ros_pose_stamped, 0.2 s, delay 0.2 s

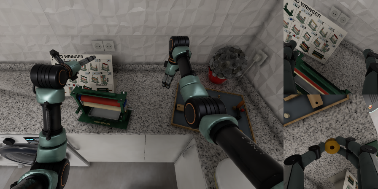R 669 -150 235, -1 4 -100, -83 56 3, 18, tips 0 -17 144, 12 17 146, -12 19 146. L 633 288 384, 87 7 -49, 29 -87 40, 126, tips 0 75 145, 12 -74 147, -12 -74 147. Base. Head 0 49. Camera 134 1 757, 66 0 -75, 0 -100 0
right_pose: {position: {x: 0.6691, y: -0.1497, z: 0.2350}, orientation: {x: -0.471, y: 0.882, z: 0.020, w: 0.005}}
right_gripper: {position: 0.0179}
right_thumb: {thumb_x: 0.0000, thumb_y: -0.0171, thumb_z: 0.1444}
right_index: {index_x: 0.0115, index_y: 0.0170, index_z: 0.1459}
right_middle: {middle_x: -0.0115, middle_y: 0.0189, middle_z: 0.1459}
left_pose: {position: {x: 0.6333, y: 0.2877, z: 0.3841}, orientation: {x: 0.829, y: 0.236, z: 0.497, w: 0.098}}
left_gripper: {position: 0.1261}
left_thumb: {thumb_x: 0.0000, thumb_y: 0.0751, thumb_z: 0.1454}
left_index: {index_x: 0.0115, index_y: -0.0741, index_z: 0.1465}
left_middle: {middle_x: -0.0115, middle_y: -0.0741, middle_z: 0.1465}
base: {forward: 0.0000, left: 0.0000, turn_left: 0.000}
head: {pan: 0.000, tilt: 0.850}

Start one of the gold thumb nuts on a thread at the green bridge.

right_pose: {position: {x: 0.6727, y: -0.0973, z: 0.2756}, orientation: {x: -0.571, y: 0.821, z: -0.001, w: 0.001}}
right_gripper: {position: 0.0034}
right_thumb: {thumb_x: 0.0000, thumb_y: 0.0060, thumb_z: 0.1331}
right_index: {index_x: 0.0115, index_y: -0.0013, index_z: 0.1384}
right_middle: {middle_x: -0.0115, middle_y: -0.0004, middle_z: 0.1385}
left_pose: {position: {x: 0.6333, y: 0.2885, z: 0.3839}, orientation: {x: 0.830, y: 0.236, z: 0.496, w: 0.098}}
base: {forward: -0.0001, left: 0.0002, turn_left: 0.000}
head: {pan: -0.002, tilt: 0.850}
